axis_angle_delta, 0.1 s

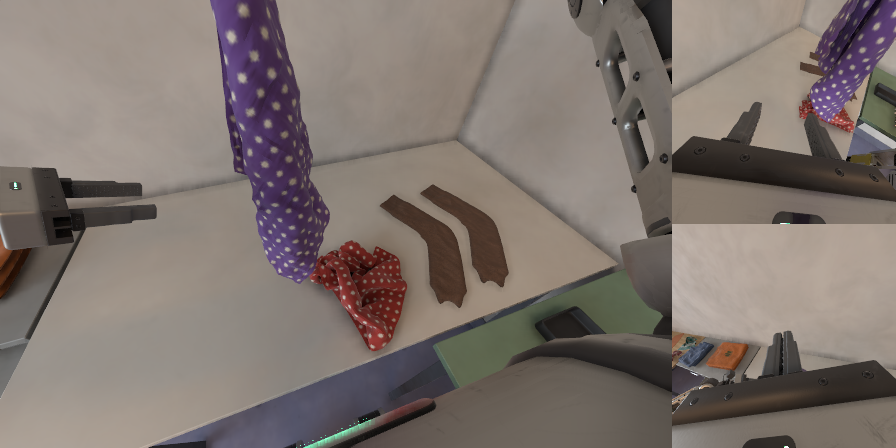R 426 -29 1496, 87 43 -27, 44 -90 0, 2. L 449 187 1108, 40 -77 -50, -89 -46 0, 60. Base. Head -17 49. Camera 115 -23 1346, 63 -19 -75, -29 -96 0

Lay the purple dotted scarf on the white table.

right position: 0.0 0.0 0.0; gripper: 0.4
left position: -0.1 -1.5 1.2; rotation: -0.38 -0.20 -0.90 3.3
base: 0.0 0.0 0.0
head: 0.1 0.0
